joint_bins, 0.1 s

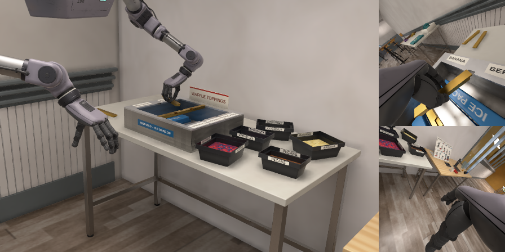R joints -38 54 127 -153 42 -157, 269 -281 1014, 0 0 -100, 97 25 0, 96, tips 15 -12 123, 26 105 124, 5 106 125, -16 106 122, -40 102 103. L joints -32 60 94 82 -90 -137, 132 536 949, -6 6 -100, 73 69 0, 14, tips 15 -32 124, 22 -62 126, 5 -61 125, -12 -59 122, -30 -56 109. Torso joints 670. Base. Camera 899 -1151 1427, -35 88 -31, 93 38 4

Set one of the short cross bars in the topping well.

128 128 128 128 128 128 255 128 128 128 128 128 128 128 128 128 128 128 128 128 128 128 139 120 128 125 120 139 2 128 128 128 128 128 128 128 128 128 128 128 128 128 128 128 128 128 128 128
